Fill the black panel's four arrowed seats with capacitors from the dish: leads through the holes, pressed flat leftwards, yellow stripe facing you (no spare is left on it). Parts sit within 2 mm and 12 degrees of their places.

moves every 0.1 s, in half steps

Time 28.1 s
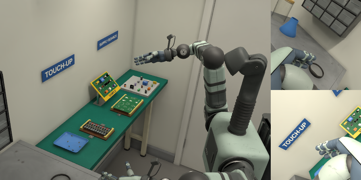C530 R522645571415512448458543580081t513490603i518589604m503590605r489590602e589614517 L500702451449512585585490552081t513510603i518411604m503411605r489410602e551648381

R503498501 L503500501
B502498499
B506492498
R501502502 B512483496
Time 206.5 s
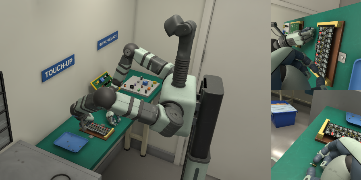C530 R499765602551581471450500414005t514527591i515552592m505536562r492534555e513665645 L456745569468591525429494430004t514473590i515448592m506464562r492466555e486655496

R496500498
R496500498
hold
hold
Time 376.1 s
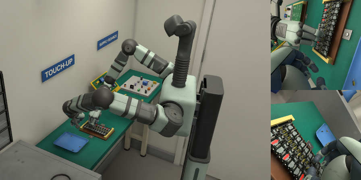C530 R468757586492599492461490409004t514528591i515551592m505537562r492534555e510652627 L443744572465591520439494421005t515473591i515448591m505464562r492466555e484659501

R502504499495518489500
R501508497
R501508494
R499504491
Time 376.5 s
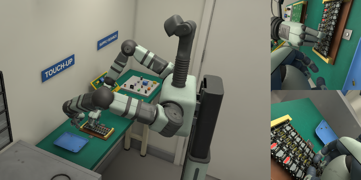C530 R468759586495599491456490411004t514528591i515551592m505537562r492534555e510654628 L443744572465591520439494421005t515473591i515448591m505464562r492466555e484659501

R497500492
R497498492
R497498492
R498498489
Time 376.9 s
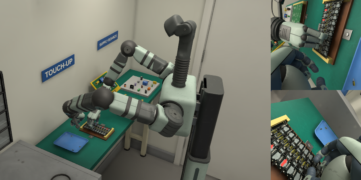C530 R467759584495600491456490411005t514527591i515551592m505537562r492534555e509654627 L443744573465591520439494421005t515473591i515448591m505464562r492466555e484659501

R498500489
R498500489
hold
R502502499
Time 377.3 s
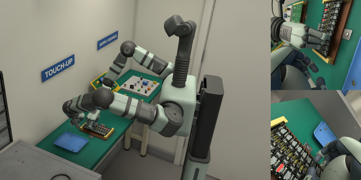C530 R466759582495599491456490411004t514527591i515551592m505537562r492534555e509654626 L443744572465591520439494421005t515473591i515448591m505464562r492466555e484659501

hold
hold
hold
R502500499t501500500
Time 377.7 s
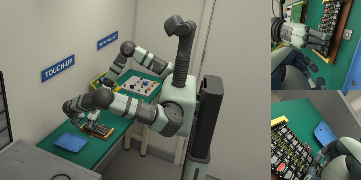C530 R466759583495599491456490411004t514528591i515551592m505537562r492534555e509654626 L443744572465591520439494421005t515473591i515448591m505464562r492466555e484659501

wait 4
Rt500499500
Rt499499500
hold
R503500501
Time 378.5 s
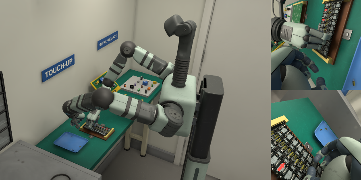C530 R466759582495599491456490411004t515527590i515551592m505537562r492534555e509655626 L443744572465591520439494421005t515473591i515448591m505464562r492466555e484659501

R503502501
hold
hold
hold
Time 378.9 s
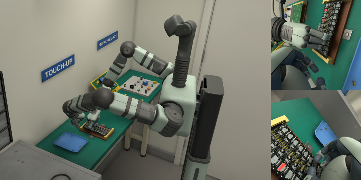C530 R466759582495599491456490411004t514527590i515551592m505537562r492534555e508655626 L443744572465591520439494421005t515473591i515448591m505464562r492466555e484659501

hold
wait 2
R509490511t500500501
R518478524498498497500
R530476542496494491500
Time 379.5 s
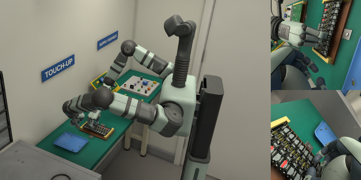C530 R468757585496599491456490411004t514527591i515551592m505537562r492534555e510653627 L443745572465591520439494421005t515473591i515448591m505464562r492466555e484659501

R540482560497492485500
R548486572498490482500
R552488574497490481500
R553490575497490481500
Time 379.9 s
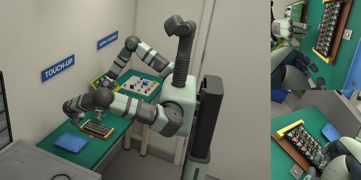C530 R478754599509599488461493408004t514527591i515551592m505537562r492534555e515650636 L443744573465591520439494421005t515473591i515448591m505464562r492466555e484659501

R553490575498490482500
R553488575498490482500
R553490575499490481500
R553490575499490481500
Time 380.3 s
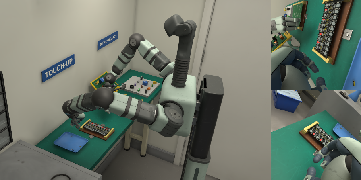C530 R488752614522597488467496406004t514527591i515551592m505537562r492534555e520649644 L443744573465591520439494421005t515473591i515448591m505464562r492466555e484659501

R552490574499490481500
R552490574499490481500
R550490568501490483500
R532492541499494488500
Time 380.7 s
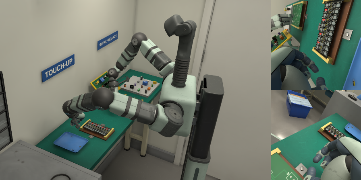C530 R501750633537592490475499403004t514527591i515551592m505537562r492534555e524650650 L443744573465591520439494421005t515473591i515448591m505464562r492466555e484659501

R512496514
hold
hold
hold
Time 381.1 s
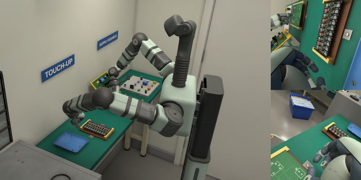C530 R502750635539592490475499403004t514527591i515551592m505537562r492534555e524650651 L443744573465591520439494421005t515473591i515448591m505464562r492466555e484659501

hold
R501498497
R499500496
hold
hold
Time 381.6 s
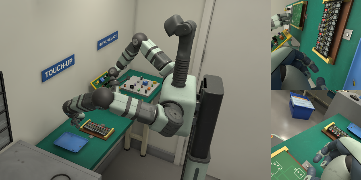C530 R502750634539592490475500403004t514527591i515551592m505537562r492534555e524650651 L443744573465591520439494421005t515473591i515448591m505464562r492466555e484659501

hold
L502484499
L502472499
L503478498
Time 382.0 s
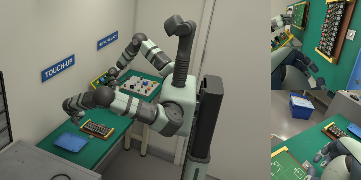C530 R502750634539592490475500403004t514527591i515551592m505537562r492534555e524650651 L443741573465591520439493421005t515473591i515448591m505464562r492466555e484658501

hold
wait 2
Lt503498501i499497502m500500501
Lt520488501i498482508m499500512r500501506
Lt535475495i498457505m498476539r499493528
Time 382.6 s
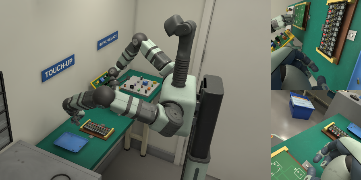C530 R502750634539592490475500403004t514527591i515551592m505537562r492534555e524650651 L443741573465591520439494421004t520471592i514443595m505464565r492467557e485657501

Lt536462484i506442492m498431537r496458545
Lt519456474i508453484m499414512r494421526
Lt499461474i507476487m500434489r495420497
Lt491475482i504492493r497450480
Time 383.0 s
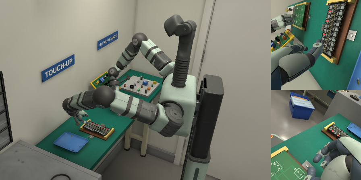C530 R502750634539592490475500403004t514527591i515551592m505537562r492534555e524650651 L443741573465591520439494421028t556425570i520384586m503383596r486397596e485657501

Lt492489492i501501501m500493495
Lt497503502i496519515m500518510r500502502
Lt496518510i493546523m500556513r502536518
Lt487531511i494567517m501581485r504574505
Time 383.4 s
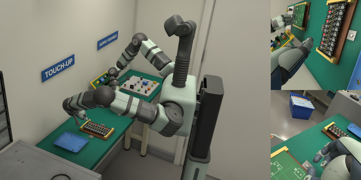C530 R502750634539592490475500403004t514527591i515551592m505537562r492534555e524650651 L443741573465591520439494421014t548416565i519393594m503387599r485383586e485657501

Lt476538503i497558505m502564462r505576472
Lt477532496i500534498m502532463r505549458
Lt484521496m501507482
Lt492509497m500502494
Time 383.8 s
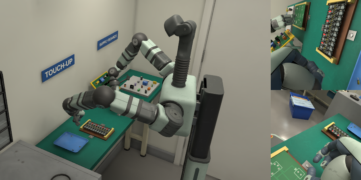C530 R502750634539592490475500403004t514527591i515551592m505537562r492534555e524650651 L443741573465591520439494421000t523459570i514456606m505463567r491466562e485657501

Lt496503499i500503499m500500495r500500495
L502502489498494497500t499501499i500503499r500499496
L506510472495482489500t499501499m500500498
L508514461493474483500t499501499
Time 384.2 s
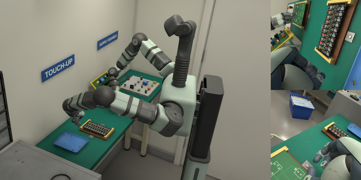C530 R502750634539592490475500403004t514527591i515551592m505537562r492534555e524650651 L444742570467593516443494418000t520462568i514460605m505463562r492466556e485657499

L507516457493472483500
L507516457493472483500t499500500
L507516457494472480500t499500500i500499500
R502498499 L507516457496472479500
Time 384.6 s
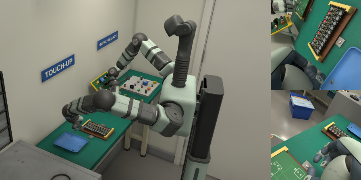C530 R502750634539592490475500403004t514527591i515551592m505537562r492534555e524650651 L445746561478597506461497408000t518463568i515461604m505463562r492466556e485658494

L507516457497472481500
L507516457497470481500
L508516458497472481500i500499500
L506518462501474483500e499524469
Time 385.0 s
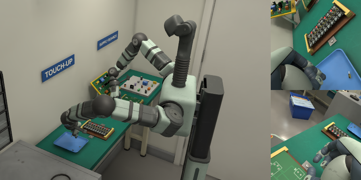C530 R502750634539592490475500403004t514527591i515551592m505537562r492534555e524650651 L447750551493600500482499402000t518463568i515462604m505463562r492466556e485660487

L506522465500478486500i500499500e499528469
L505518475501486490500i500499500e499518484
L503508491e498510497
Li500499500
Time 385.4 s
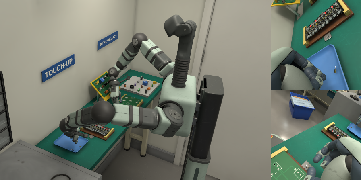C530 R502750634539592490475500403004t514527591i515551592m505537562r492534555e524650651 L448753546501600500493500400000t518463568i515463604m505463562r492466556e485663483

hold
Li500499500
L511502498
L524512496
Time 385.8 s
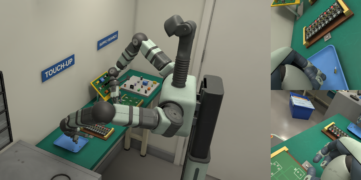C530 R502750634539592490475500403004t514527591i515551592m505537562r492534555e524650651 L448754546500600500493500400000t518463568i515463604m505463562r492466556e486663482

L528516496i500499500
L524516496
L515514497
L507512500
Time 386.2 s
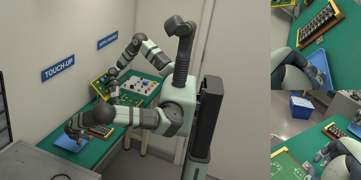C530 R502750634539592490475500403004t514527591i515551592m505537562r492534555e524650651 L453757546500600500493500400000t518464568i515463603m505463562r492466556e486664481

L502510499
L502510499
L502508499
hold
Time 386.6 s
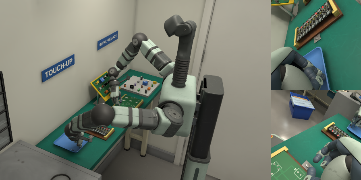C530 R502750634539592490475500403004t514527591i515551592m505537562r492534555e524650651 L453759546500600500493500400000t518464568i515463603m505463562r492466556e485666481

hold
hold
L501500502i499498501
L502500506
L500500507i499496501
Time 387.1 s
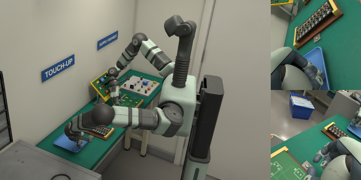C530 R502750634539592490475500403004t514527591i515551592m505537562r492534555e524650651 L453760547500600500493500400000t518463568i515462604m505463562r492466556e485666482

L498498508i499498501
L498498508
L500498507
L500498507i500499500
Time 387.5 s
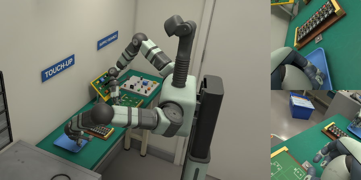C530 R502750634539592490475500403004t514527591i515551592m505537562r492534555e524650651 L452760548501600500493500400000t518463568i515460604m505463562r492466556e484666483

L498498508
L498498508
L500498507
L500498507
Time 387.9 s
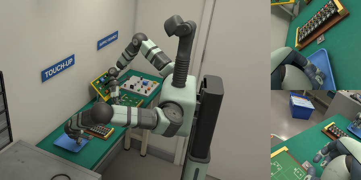C530 R502750634539592490475500403004t514527591i515551592m505537562r492534555e524650651 L452760550500600500493500400000t518463568i515460604m505463562r492466556e484666485

L499498506
L499500506
L499498506
L501492502
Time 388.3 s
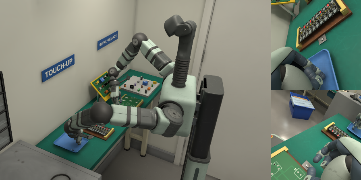C530 R502750634539592490475500403004t514527591i515551592m505537562r492534555e524650651 L451760552500600500493500400000t518463568i515460604m505463562r492466556e483667486

L501486497
L496478493
L490474492
L484468494
